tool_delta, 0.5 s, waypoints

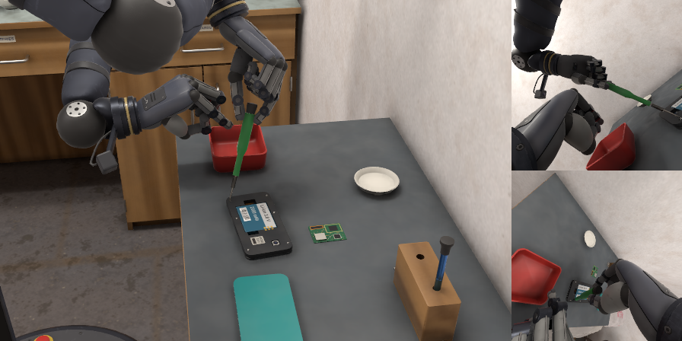R -12 478 868, -21 87 -44, 97 15 -17, 3, tips 16 35 125, 16 60 126, 7 45 62, -10 43 56, -22 42 51. L -51 526 924, 80 54 26, -55 83 -1, 0, tips 21 -44 80, 18 -46 124, 6 -43 74, -10 -40 66, -22 -39 59. Base. Camera 1489, 0 56 83, 100 1 0

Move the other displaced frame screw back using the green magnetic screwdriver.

R501500500500500500497t501510497i501488496m500500500r500499500l501500500 L500500500t500500500i500499501m500500500r500500500 B500500500
